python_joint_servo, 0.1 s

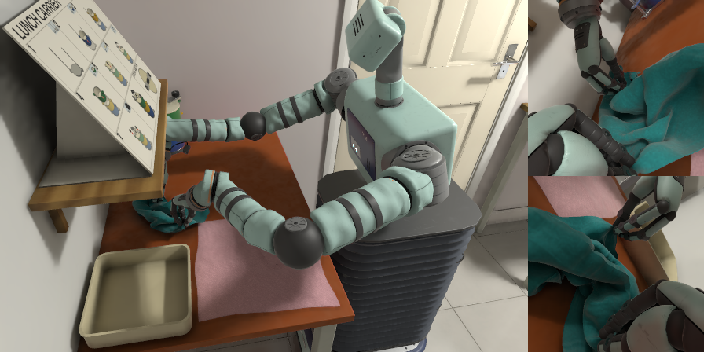R joints 72 21 -12 48 91 -96 -46, 685 -111 36, 23 0 -97, 5 100 1, 0, tips 12 36 105, 18 46 105, 3 45 105. L joints 88 44 -78 92 67 -53 53, 611 20 50, 16 0 -99, -74 66 -12, 0, tips 12 -30 105, 18 -41 105, 3 -42 105. Torso joints 175. Base. Camera 527 788 753, -14 -79 -59, -99 17 1
right.servo_j([1.254, 0.363, -0.213, 0.842, 1.588, -1.667, -0.810])
right.gripper.move(0.000)
right.move_thumb(0.012, 0.036, 0.105)
right.move_index(0.018, 0.046, 0.105)
right.move_middle(0.003, 0.045, 0.105)
left.servo_j([1.539, 0.767, -1.360, 1.611, 1.166, -0.931, 0.929])
left.gripper.move(0.000)
left.move_thumb(0.012, -0.030, 0.105)
left.move_index(0.018, -0.041, 0.105)
left.move_middle(0.003, -0.042, 0.105)
torso.move(0.175)
base.move(0.000, 0.000, 0.000)

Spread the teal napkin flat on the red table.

right.servo_j([1.254, 0.362, -0.214, 0.842, 1.587, -1.665, -0.813])
right.move_thumb(0.013, 0.041, 0.104)
right.move_index(0.018, 0.044, 0.104)
right.move_middle(0.003, 0.044, 0.105)
left.move_thumb(0.013, -0.039, 0.102)
left.move_index(0.017, -0.037, 0.103)
left.move_middle(0.004, -0.039, 0.104)
